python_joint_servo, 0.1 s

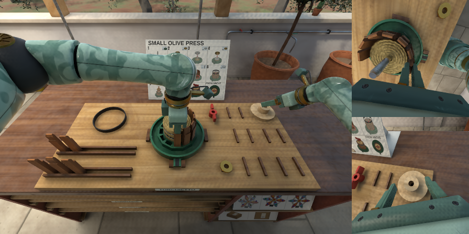R joints 45 50 -28 74 88 -70 -2, 624 -422 115, 60 25 -77, 38 -92 0, 75. L joints 102 10 -103 93 124 -93 19, 440 -6 163, 0 0 -100, -100 0 0, 8. Torso joints 361. Base. Head 0 48. Camera 137 0 555, 67 0 -74, 0 -100 0
right.servo_j([0.789, 0.867, -0.486, 1.285, 1.541, -1.222, -0.029])
right.gripper.move(0.075)
left.servo_j([1.781, 0.179, -1.791, 1.618, 2.161, -1.631, 0.333])
left.gripper.move(0.008)
torso.move(0.361)
base.move(0.000, 0.000, 0.000)
head.move(-0.001, 0.837)

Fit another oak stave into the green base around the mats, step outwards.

left.servo_j([1.759, 0.175, -1.798, 1.610, 2.136, -1.618, 0.327])
left.gripper.move(0.000)
